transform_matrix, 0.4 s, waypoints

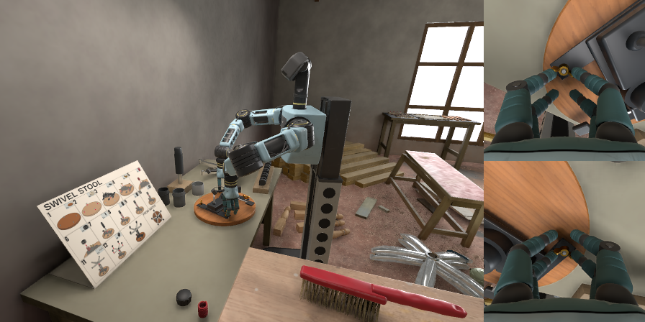R 426 -70 62, 0 0 -100, 21 -98 0, 17, tips 19 -17 131, 19 16 131, -19 18 131, -19 -19 131. L 352 158 63, 0 0 -100, 40 -92 0, 20, tips 21 18 131, 19 -19 131, -19 -17 131, -19 16 131. Base. Camera 228 1143 670, 7 -94 -34, -100 -8 2
right matrix: 0.977 0.213 -0.005 0.426 0.213 -0.977 0.003 -0.070 -0.004 -0.004 -1.000 0.062; gripper: 0.017; thumb: 0.019 -0.017 0.131; index: 0.019 0.016 0.131; middle: -0.019 0.018 0.131; ring: -0.019 -0.019 0.131
left matrix: 0.915 0.403 0.005 0.352 0.403 -0.915 -0.001 0.158 0.004 0.003 -1.000 0.063; gripper: 0.020; thumb: 0.021 0.018 0.131; index: 0.019 -0.019 0.131; middle: -0.019 -0.017 0.131; ring: -0.019 0.016 0.131
base: 0.000 0.000 0.000

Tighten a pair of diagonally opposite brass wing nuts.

right matrix: 0.999 0.042 -0.005 0.426 0.042 -0.999 0.004 -0.072 -0.005 -0.004 -1.000 0.059; index: 0.019 0.017 0.131; middle: -0.019 0.014 0.131; ring: -0.019 -0.016 0.131
left matrix: 0.968 0.249 -0.004 0.351 0.249 -0.968 -0.001 0.161 -0.004 0.000 -1.000 0.060; gripper: 0.005; thumb: 0.018 0.016 0.131; index: 0.019 -0.015 0.131; middle: -0.019 -0.016 0.131; ring: -0.019 0.017 0.131
